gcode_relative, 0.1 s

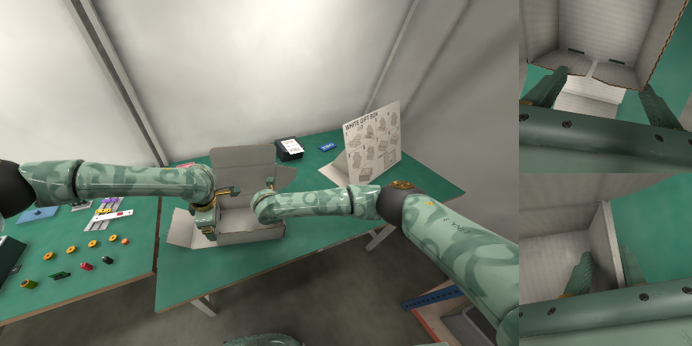R 510 -107 33, 49 -28 -82, 5 -93 35, 36. L 450 119 85, 10 0 -99, -99 -4 -10, 98. Base. Camera 148 -5 587, 71 -6 -70, -8 -100 0

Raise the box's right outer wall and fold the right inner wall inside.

T1 G91 G1 X-0.2 Y-0.5 Z-0.7 A0.0 B0.0 C0.0 S35.0
T2 G91 G1 X0.0 Y0.0 Z0.0 A0.0 B0.0 C0.0 S98.0
